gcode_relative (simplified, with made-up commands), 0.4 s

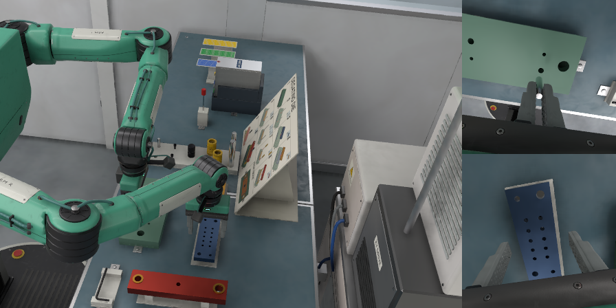R 692 -87 61, 1 -1 -100, -100 -1 -1, 77. L 493 -56 107, 1 2 -100, 0 -100 -2, 8. Base. Camera 766 -979 1070, -2 77 -63, 99 9 7

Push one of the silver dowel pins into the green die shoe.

T1 G91 G1 X-0.2 Y0.3 Z0.2
T2 G91 G1 X0.6 Y-3.0 Z-6.3 A0.0 B0.0 C0.0 S0.4
